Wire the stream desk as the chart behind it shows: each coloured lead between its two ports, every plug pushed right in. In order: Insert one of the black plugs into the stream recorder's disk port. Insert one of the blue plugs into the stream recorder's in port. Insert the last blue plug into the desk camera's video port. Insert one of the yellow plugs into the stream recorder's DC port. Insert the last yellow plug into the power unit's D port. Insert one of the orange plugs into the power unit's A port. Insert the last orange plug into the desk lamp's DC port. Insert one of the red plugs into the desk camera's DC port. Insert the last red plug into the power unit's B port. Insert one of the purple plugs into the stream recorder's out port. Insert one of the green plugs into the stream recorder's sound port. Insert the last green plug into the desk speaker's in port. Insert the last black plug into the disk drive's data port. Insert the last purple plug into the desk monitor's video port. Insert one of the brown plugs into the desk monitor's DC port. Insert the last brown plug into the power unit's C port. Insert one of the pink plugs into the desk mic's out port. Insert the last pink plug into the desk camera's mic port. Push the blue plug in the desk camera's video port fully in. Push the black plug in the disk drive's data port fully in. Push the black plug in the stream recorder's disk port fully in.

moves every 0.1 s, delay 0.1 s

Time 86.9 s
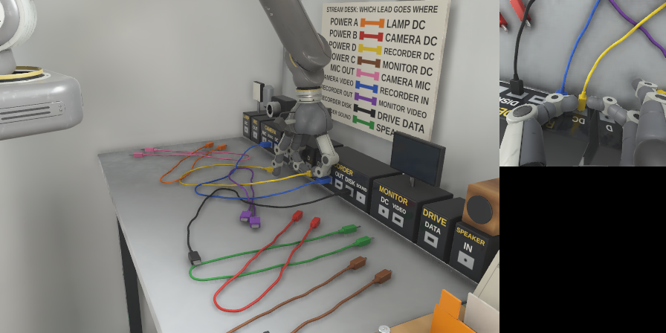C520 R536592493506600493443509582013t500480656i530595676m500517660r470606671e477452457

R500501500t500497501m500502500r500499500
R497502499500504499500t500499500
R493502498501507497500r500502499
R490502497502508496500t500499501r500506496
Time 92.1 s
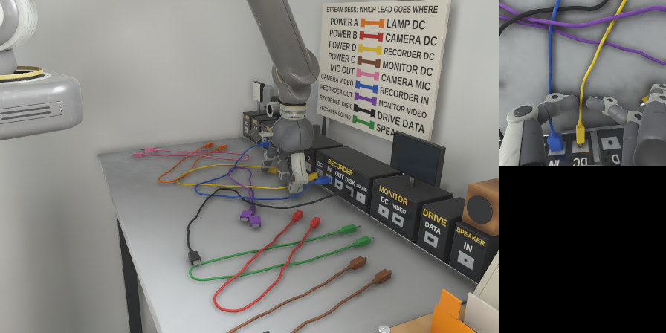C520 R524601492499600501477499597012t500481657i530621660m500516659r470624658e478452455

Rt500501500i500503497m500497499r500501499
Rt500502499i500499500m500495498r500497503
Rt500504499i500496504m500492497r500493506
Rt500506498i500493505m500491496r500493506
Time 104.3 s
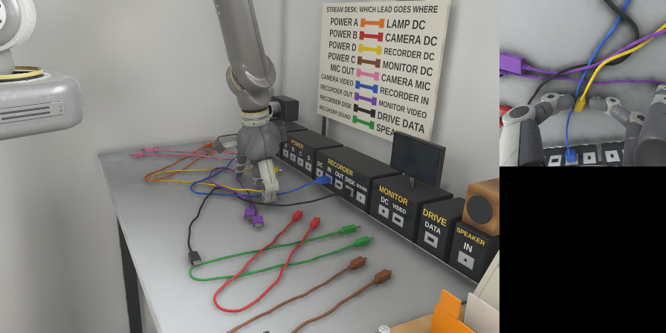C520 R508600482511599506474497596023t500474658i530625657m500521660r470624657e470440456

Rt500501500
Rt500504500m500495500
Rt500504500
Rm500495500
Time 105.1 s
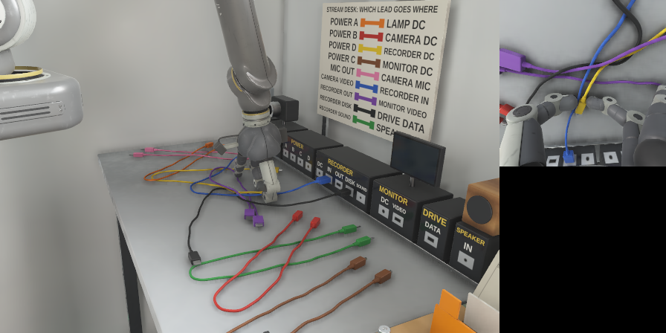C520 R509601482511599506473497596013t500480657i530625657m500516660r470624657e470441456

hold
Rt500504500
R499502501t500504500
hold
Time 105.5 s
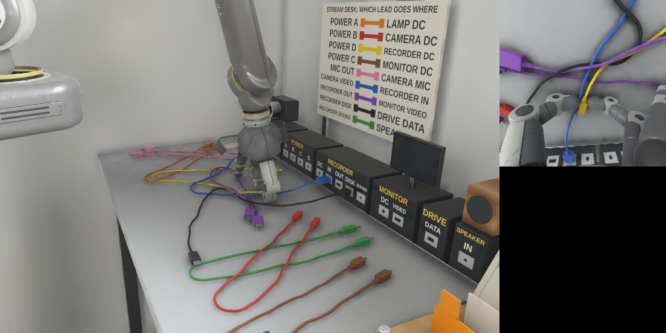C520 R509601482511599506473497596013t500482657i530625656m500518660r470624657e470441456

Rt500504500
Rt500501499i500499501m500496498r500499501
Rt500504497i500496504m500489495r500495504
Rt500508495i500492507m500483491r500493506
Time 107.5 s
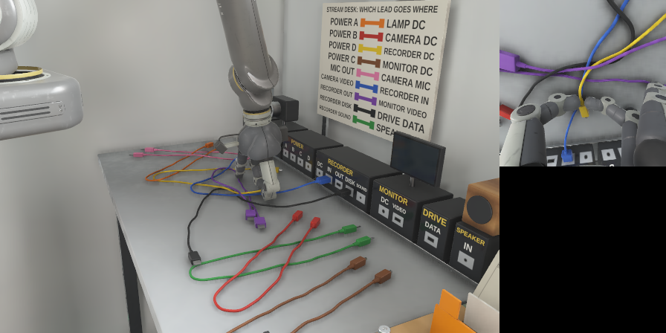C520 R508600483510599510472493596005t500485658i530615666m500513658r470597675e471441451

Rt500505496i500498501m500492496r500506497
Rt500498499i500505496m500502500r500513493
Rt500493501i500510492m500508502r500523486
Rt500492501m500509502r500516489
Rt500493501i500510491r500514489
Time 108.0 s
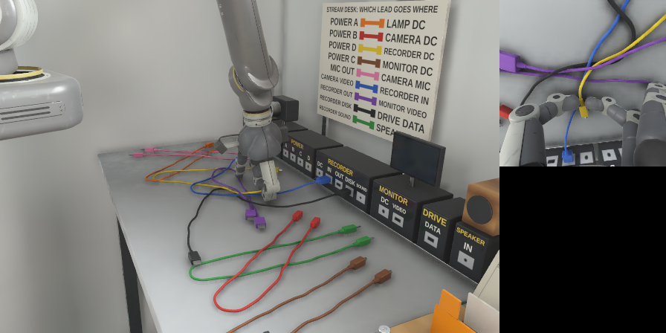C520 R508600483509599510473493596010t500482657i530617663m500515658r470609669e471441451

Rm500503501r500506495
Ri500503497r500505495
Rr500505496
R500499499499500499500r500504496
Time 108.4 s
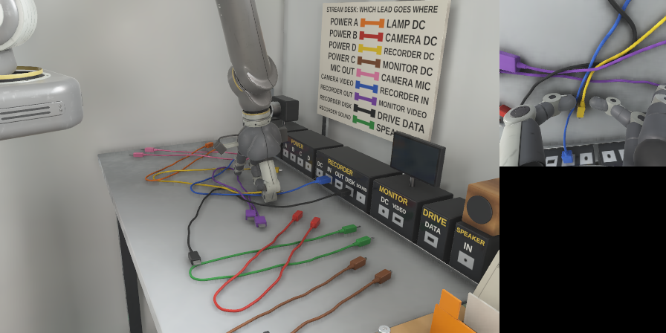C520 R508600483510599508473495596022t500476658i530624657m500522660r470621661e471441453

R501496498498500499500i500502498
R501489499t500501500
R502484500t500501500r500504496
R503480500r500505496
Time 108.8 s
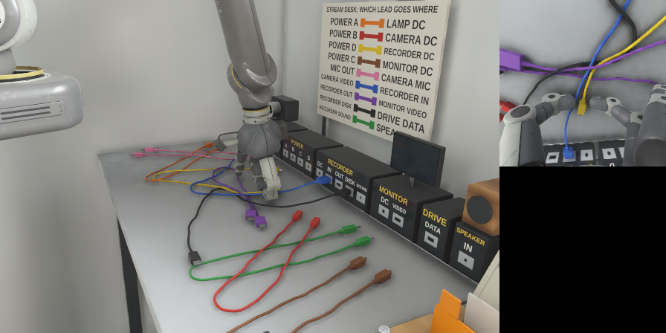C520 R509597482511599506473497596022t500476658i530622659m500522660r470621661e468437453

R504480502
R505484502
R504489501r500501499
R503494500
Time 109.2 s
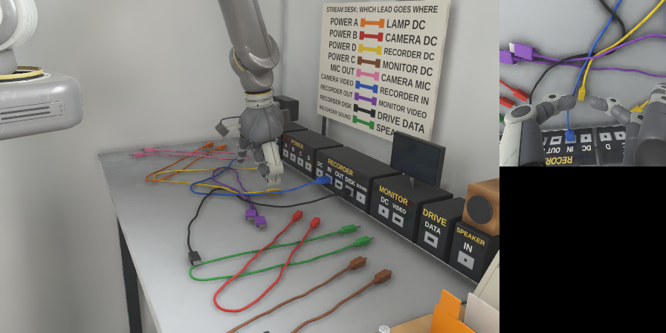C520 R510589483511599506472497596022t500477658i530623659m500522660r470625657e465433450

hold
hold
R500500500500499500500
R500500499500495500500
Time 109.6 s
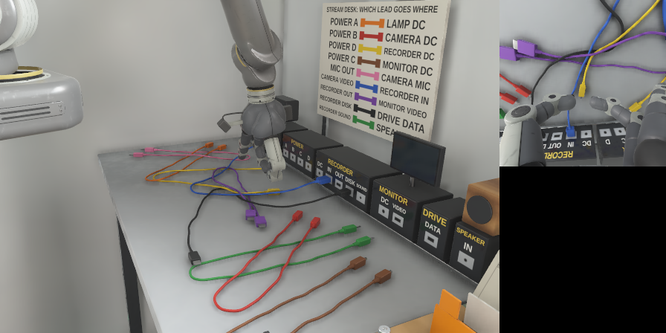C520 R511588483511599506472497596022t500477658i530623659m500522660r470625656e465433449

R500499497500489500500
R501499493500481500500
R502498492500475500500
R503498493500479500500
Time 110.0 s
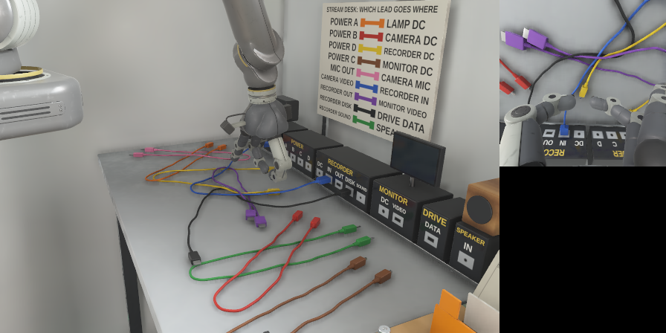C520 R511588481509599508451497587022t500477658i530623659m500522660r470625656e466434444

R502499496500486500500
R500500499500493500500
hold
hold
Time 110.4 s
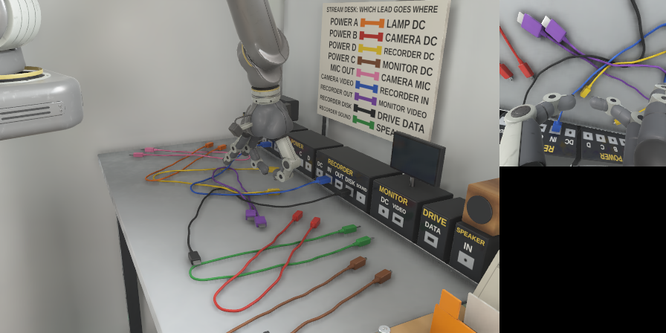C520 R512587479508599510436497577022t500477658i530623659m500522660r470625656e468435437

R498505502501507500500
R497512505501514501500
R495518508500519501500
R495520509500522500500
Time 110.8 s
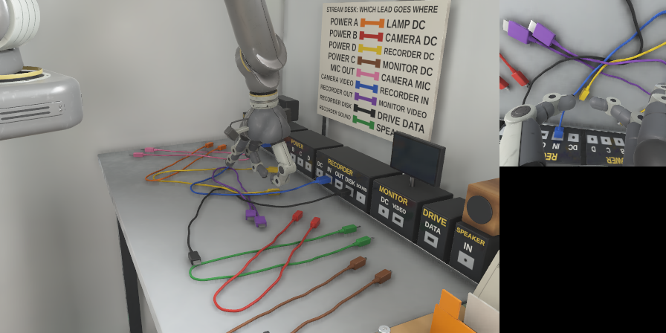C520 R511591481508599510448496585022t500477658i530623659m500522660r470625656e469436440

R495520507500517500500
R498517504500509500500
R503511502
R506505502
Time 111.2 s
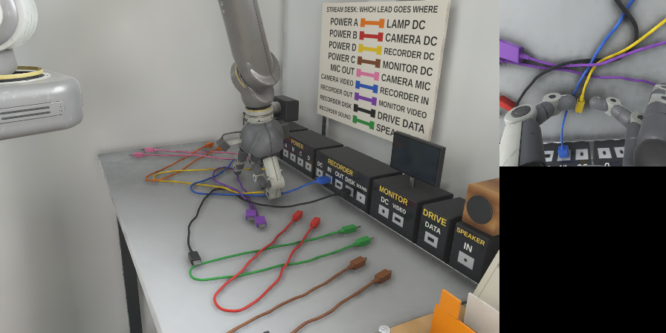C520 R510599483510599508467496594022t500477658i530623659m500522660r470625656e471440452

R505503502
R502504501
R500504500500500500500
R500503501t500502501i500502498m500496500
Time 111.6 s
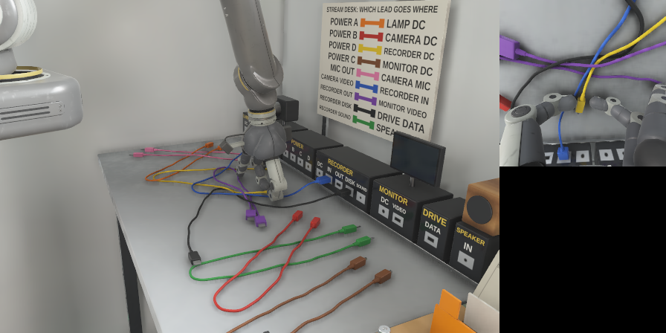C520 R511600484510599507467496594020t500478656i530623659m500522660r470625656e472442453

Rt500502502m500495500
Rm500495500
Rt500497502m500495500
Rm500495500
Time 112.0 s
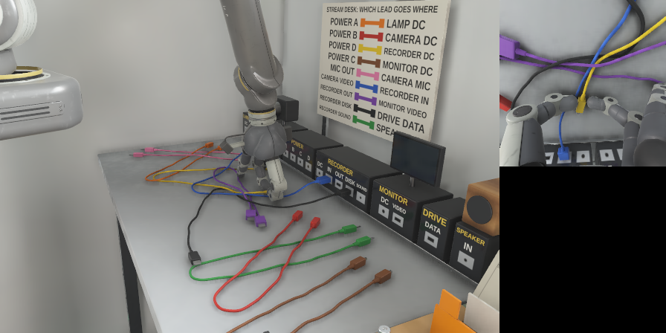C520 R511600484510599507467496595013t500480656i530622660m500516660r470625656e472442453

Rm500495500
Rm500495500
Rt500499502m500499500
Rt500503500i500501499m500494496r500497502
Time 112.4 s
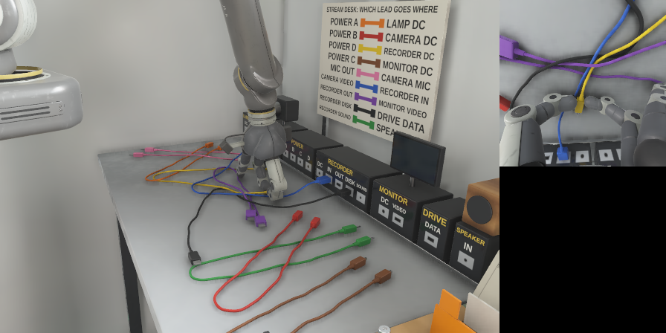C520 R511600484510599507467496594011t500478656i530622660m500512661r470625656e472442453

Rt500508498i500498502m500488492r500493506
Rt500510497i500494505m500483490r500493506
Ri500492507r500492506
Rt500509497i500490507r500492506
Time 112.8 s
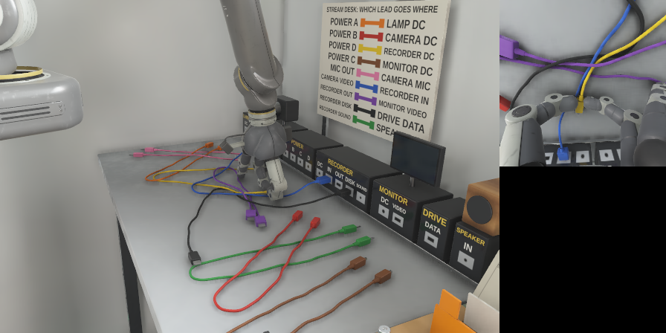C520 R511600484510599507467496594007t500480656i530619662m500511659r470618663e472442453

Rt500510497i500491507r500492506
Ri500492506m500484491r500492505
Rr500492505
Rt500510496i500493505m500483490r500492505
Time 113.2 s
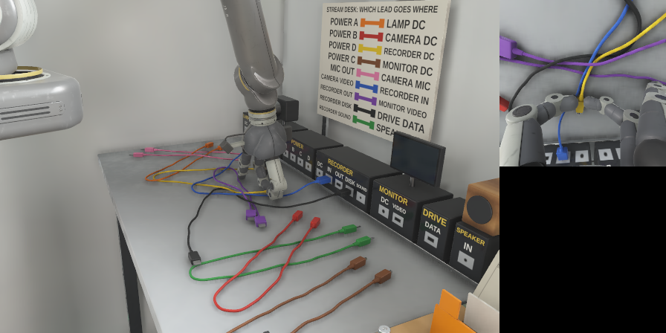C520 R511600484509599509468495594007t500481656i530614666m500511660r470608669e472442452

R500502499r500492505
R500500499r500492505
R501496497
R501492495
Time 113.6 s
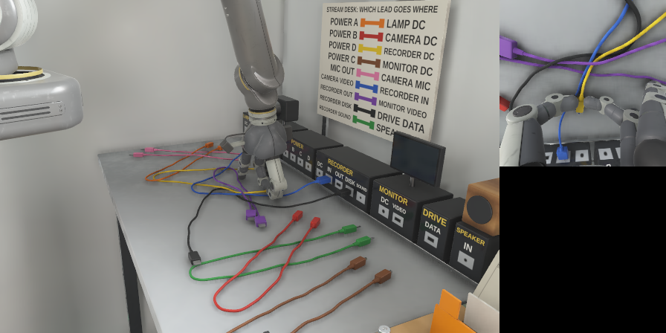C520 R511600484509599509467495594007t500481656i530613667m500511660r470602673e472442451

R502488493
R503486492
R503489492
R502492494
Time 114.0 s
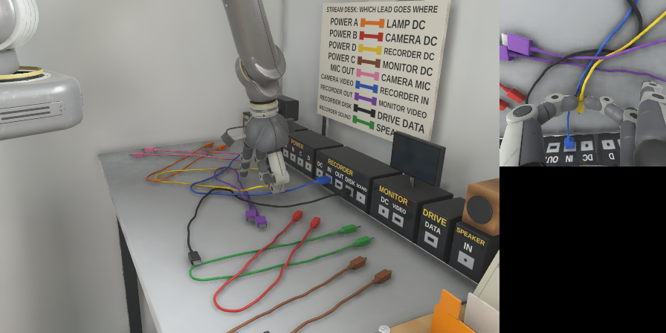C520 R512595481510599508467496594007t500481656i530608670m500511660r470598675e470438448

R501496497
hold
R500500500
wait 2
R500502500
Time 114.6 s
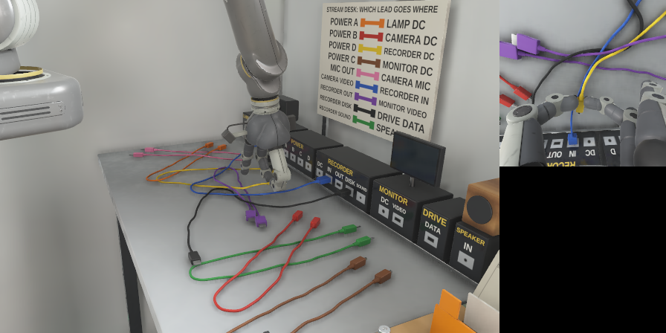C520 R513593480510599508467496594007t500481656i530608670m500511660r470598675e469437446

R500505500
R500509500
R500511500
R500511500
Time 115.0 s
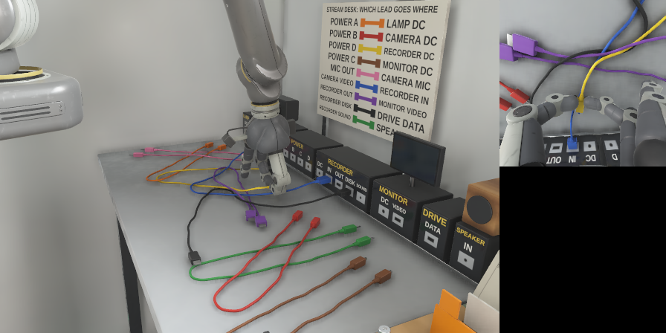C520 R513597480510599508467496594007t500481656i530608670m500511660r470598675e471439448

R500510500
R500508500
R500505500
hold
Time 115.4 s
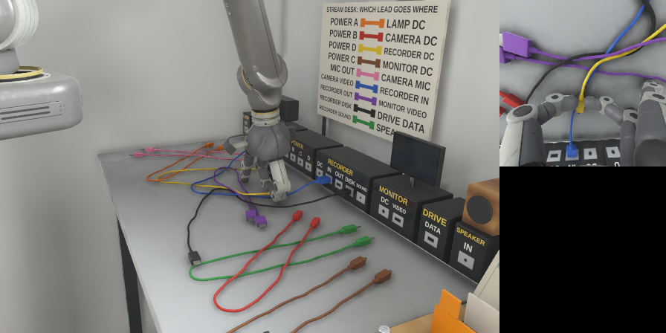C520 R513599480509599509467495594007t500481656i530609669m500511660r470599675e473441448

hold
hold
R500500500500500500500
hold
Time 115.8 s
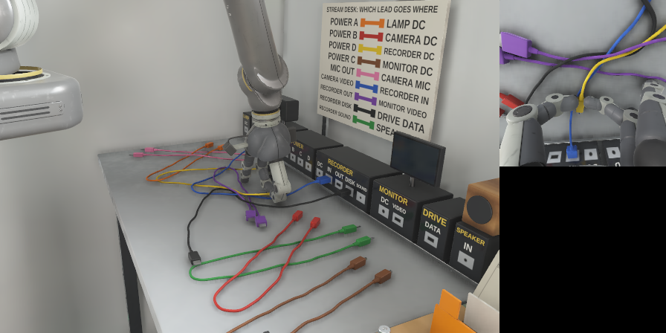C520 R513599480509599510467494594007t500481656i530609669m500511660r470599675e473442447

hold
hold
hold
hold
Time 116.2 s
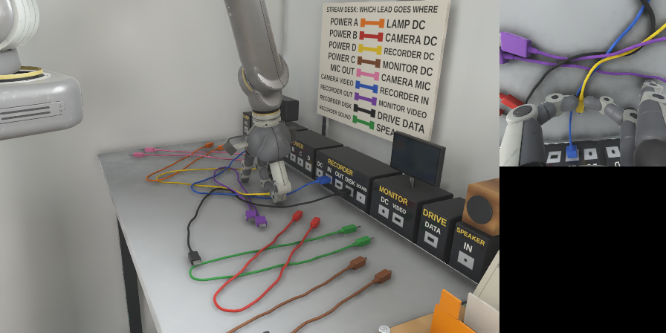C520 R513599480509599510467494594007t500481656i530609670m500511660r470598675e473442446

R500500500500500500500
hold
hold
hold
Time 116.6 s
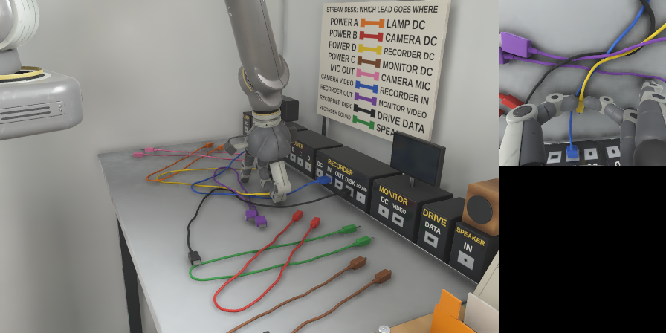C520 R513599480509599510467493594007t500481656i530608670m500511660r470598675e473442445

Rt500509496i500501499m500484491
Rt500504498i500499500m500492496
Rt500499500i500501500m500499500
Rt500498500i500498501m500501500
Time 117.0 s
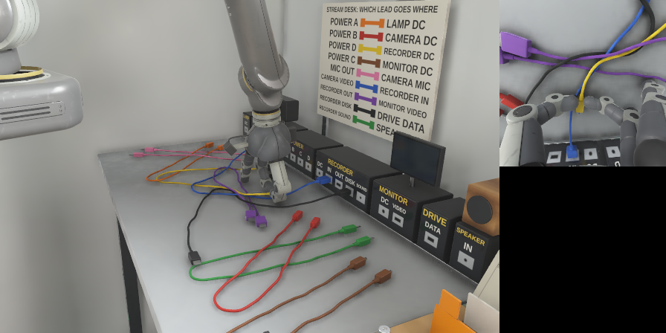C520 R513599480509599510467493594008t500480657i530609670m500512661r470598675e473442445

Rt500497500i500499501m500503500
Rt500496500i500499501m500504499
Rt500494501i500503498m500509499r500510494
Ri500507495r500515491
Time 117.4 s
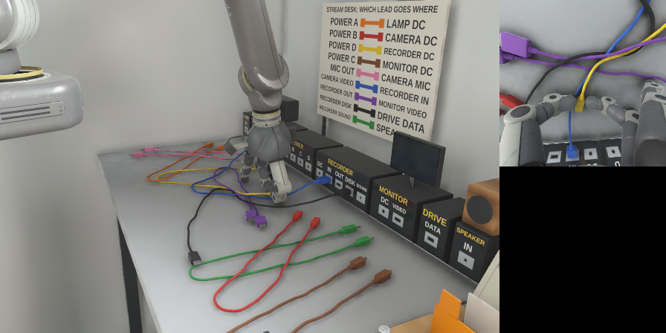C520 R513599480509599510467493594016t500477657i530609670m500516660r470599675e473442445

Rt500499501i500515488m500505500r500516490
Rt500502500i500512491r500514490
Rt500501500i500509492m500502500r500511491
R500497500499500499500t500492500i500504496m500510500r500510492
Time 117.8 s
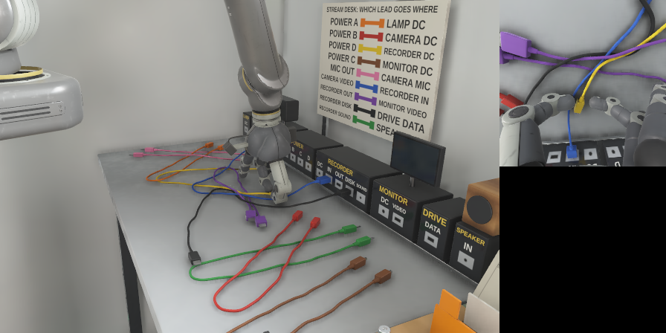C520 R513599480509599510467493594022t500476657i530622659m500521660r470618663e473442446

R500494500498500499500t500494502i500503497m500505501
R499490501498500499500t500491501m500508500r500504497
R499489501t500490505m500513508
R500492499t500485513m500520517
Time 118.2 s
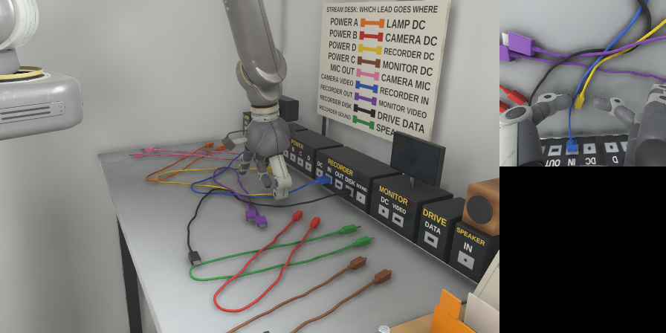C520 R513596480510599508467496594037t500469658i530621660m500529660r470624657e471440448

Rt500481517i500505496m500519516
Rr500501499
R500500501t500495504i500503497m500499500
R501498501t500501500
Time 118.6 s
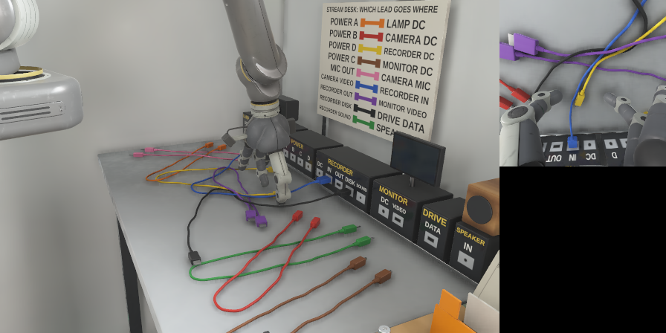C520 R513595480510599508467496594077t500449676i530625656m500549677r470623658e470438447

R502495501t500498499m500495497
R503491501t500482500m500490486
R504487501t500490501m500487485
R505488501t500501501m500489488
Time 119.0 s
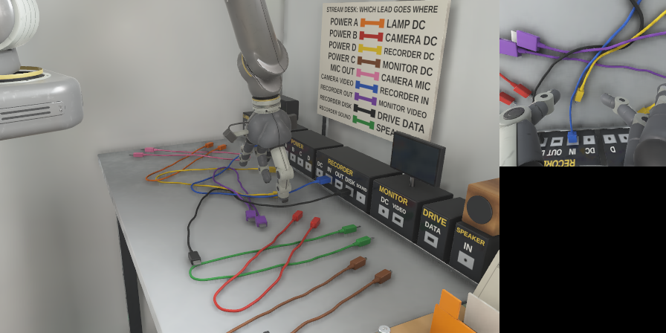C520 R514591480510599508467496594073t500440676i530625656m500536665r470623659e468436446

R504491501t500513498i500499501m500490495
R502495501m500491499
Rt500512492m500494499
Rt500511488m500495500
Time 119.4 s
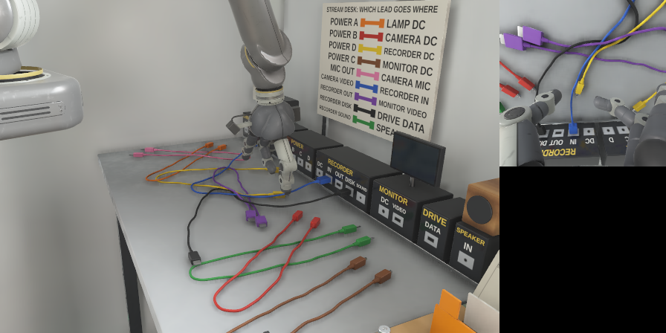C520 R515588481510599508467496594050t500453673i530624657m500526660r470623659e468435444

Rt500513485m500495500
Rt500512489
Rt500509494
R500504500500502500500t500507498
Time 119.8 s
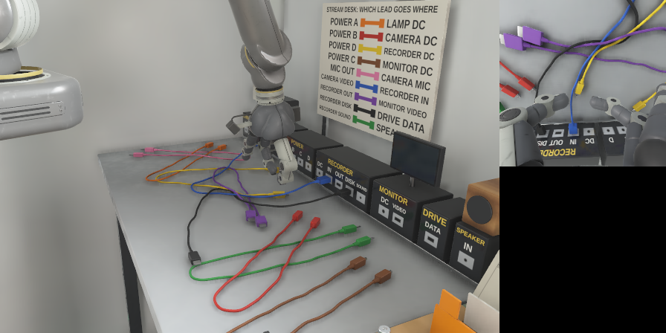C520 R515588481510599508467496594032t500466659i530624657m500522660r470623659e468435444

R501510500500504500500t500506500
R502516500499505500500t500508500
R502520500499506500500t500503499i500499501m500496498r500501499
R501520500t500501500i500501500m500500499r500502498
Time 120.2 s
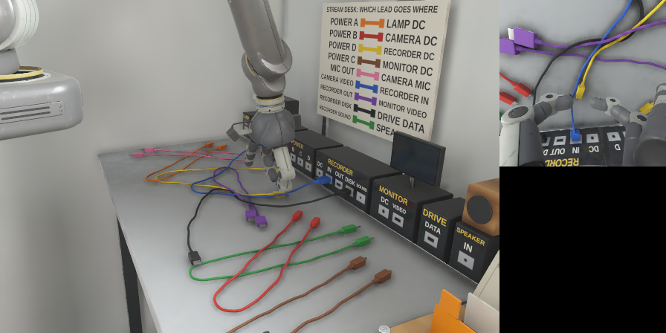C520 R516594480510599506473497596024t500474658i530624657m500521660r470623659e470438447

R501516500500502499500t500501500i500499500m500498499
R497510499t500504498i500496503m500493497r500499501
R493504499t500501500i500500499m500500501r500502498
R494502498t500502500i500503497m500503501r500503497
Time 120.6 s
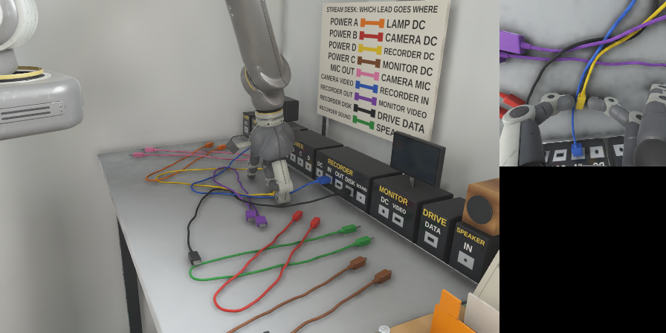C520 R514600480511599506476497597016t500476657i530618663m500516658r470622660e472442452

R498503499i500507494r500503497
R500503500i500507493r500504496
Ri500507494
Rt500505501i500504496m500496500r500503497
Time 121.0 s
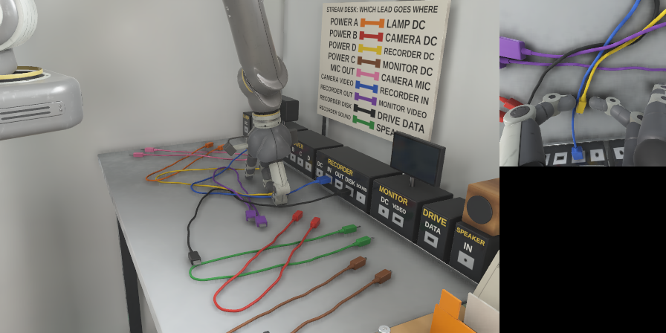C520 R514601480511599506476497597021t500477657i530622659m500521660r470622660e472442452

Ri500503497
hold
Rt500503501i500502498m500496501
Rm500501500
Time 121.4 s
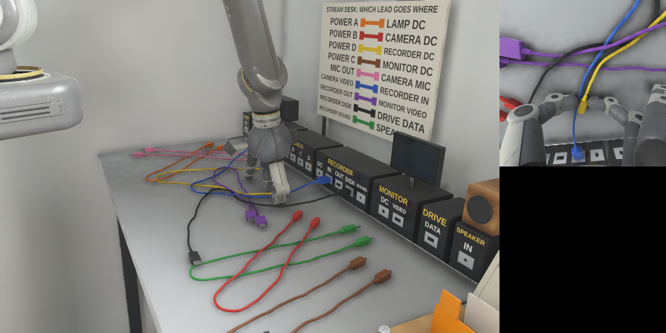C520 R514601480511599506476497597014t500481657i530622660m500518660r470621660e472442453

Rt500503500
Rt500504500
hold
Rt500503500
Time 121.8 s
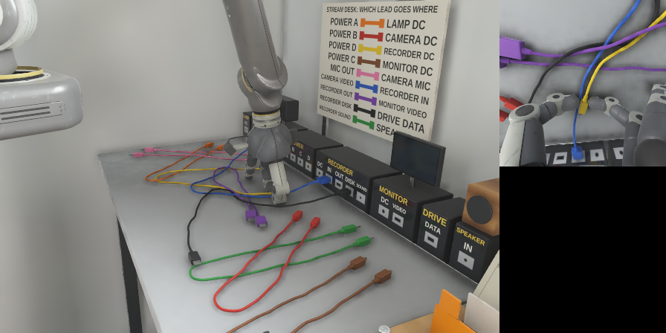C520 R514601480511599506476497597013t500483657i530622660m500519660r470621660e472442453

Rt500503500
Rt500503500
hold
Rt500503500
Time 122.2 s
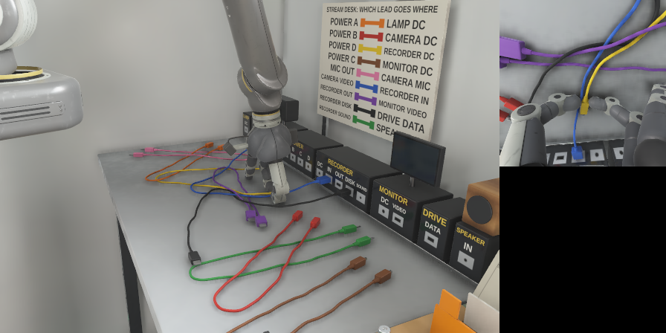C520 R514601480511599506476497597012t500485658i530622660m500520660r470621660e472442453

hold
Rt500503500m500499500
Rt500500499i500502498m500496498r500503497
Rt500504497i500499500m500489495r500500499
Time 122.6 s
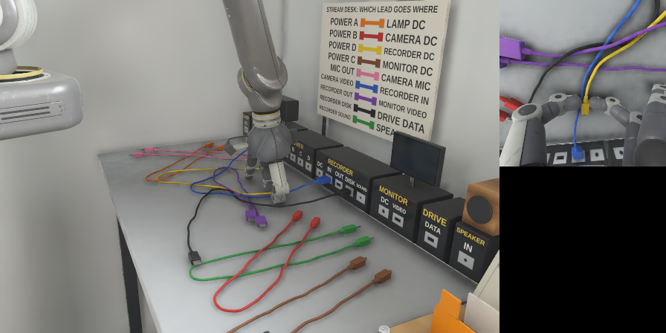C520 R514601480511599506476497597012t500486658i530622660m500520660r470621660e472442453

Rt500508495i500495504m500483492r500496503
Rt500509495i500493506m500484492r500494505
Ri500492506r500494504
Rt500510494i500491506r500496503
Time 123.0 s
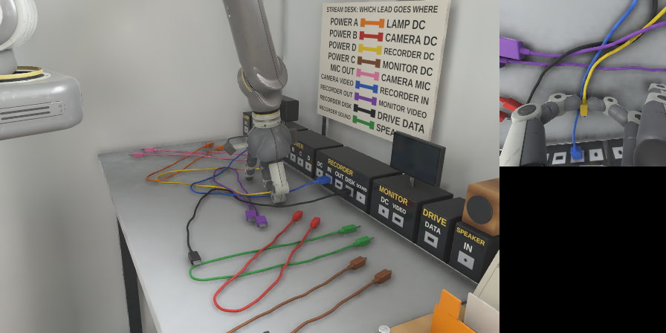C520 R514600480511599506476496597008t500485658i530618663m500516657r470613667e472442452

R500500500500500500500i500491507m500486494r500496502
Ri500492506r500494504
Ri500492505r500496503
Ri500492506m500486494r500494503
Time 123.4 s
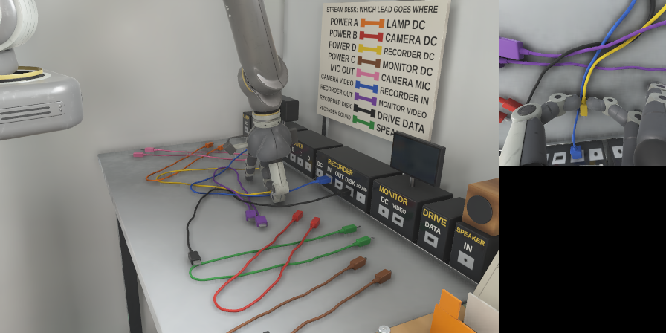C520 R514600480511599507476495597008t500485658i530615665m500516658r470607671e473442451

Ri500494504r500498501
Rt500507495i500497502m500489496r500502499
Rt500500498i500506495m500497499r500506496
Rt500493500i500506495m500504502r500517487
